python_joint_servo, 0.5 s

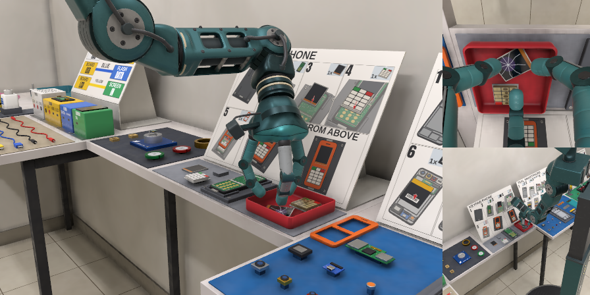R joints 28 18 71 -39 -103 -73, 379 -236 41, -1 -1 -100, 76 65 -1, 39, tips 0 -28 152, 24 14 152, -24 14 152. Torso joints 812. Base. Camera -263 -535 310, 81 52 -26, 53 -85 -2
arm.servo_j([0.487, 0.318, 1.237, -0.672, -1.801, -1.266])
arm.gripper.move(0.039)
arm.move_thumb(0.000, -0.028, 0.152)
arm.move_index(0.024, 0.014, 0.152)
arm.move_middle(-0.024, 0.014, 0.152)
torso.move(0.812)
base.move(0.000, 0.000, 0.000)

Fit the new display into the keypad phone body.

arm.servo_j([0.258, 0.273, 1.356, -0.692, -1.817, -1.375])
